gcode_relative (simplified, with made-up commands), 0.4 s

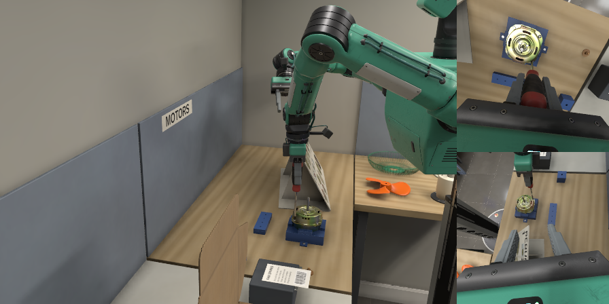R 435 -315 1213, 0 67 -74, 100 0 0, 50. L 431 -55 1050, -6 3 -100, 17 98 2, 29. Base. Camera 660 1187 1563, -1 -95 -32, -100 1 0

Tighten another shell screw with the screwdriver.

T1 G91 G1 X-0.4 Y-0.3 Z0.1
T2 G91 G1 X0.6 Y1.5 Z0.1 A0.1 B0.4 C-50.8 S0.4
